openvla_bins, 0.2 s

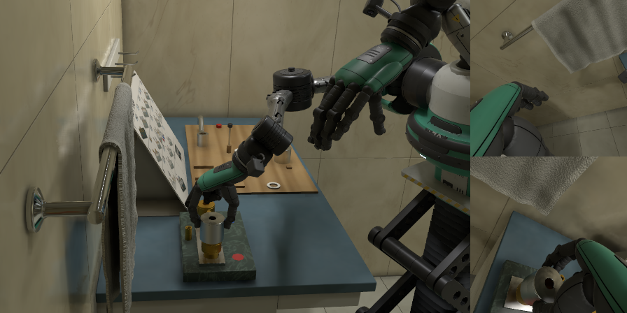R -46 133 1084, -6 92 39, -99 -11 11, 43, tips 14 18 124, 24 76 126, 6 76 125, -10 43 56, -22 42 51. L 168 -36 783, -5 92 39, 89 -14 43, 96, tips 15 12 123, 21 -106 124, 4 -106 125, -13 -107 122, -28 -104 102. Base. Camera 669, 5 -92 -39

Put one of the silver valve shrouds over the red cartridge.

128 137 132 128 128 128 75 128 128 128 128 128 128 128 128 128 128 128 128 128 128 128 128 128 128 128 128 128 255 128 128 128 128 128 128 128 128 128 128 128 128 128 128 128 128 128 128
